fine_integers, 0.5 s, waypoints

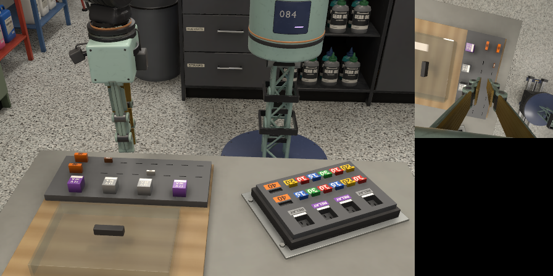R 907 -428 111, 0 1 -100, -100 -7 0, 20. Base. Camera 1729 -198 659, -84 -5 -55, -6 100 0
90730,-42791,11145,-22933,21372,151,2000,0,0,0

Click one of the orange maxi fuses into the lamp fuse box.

88076,-54289,8806,-22209,22266,-4,2000,4,5,0
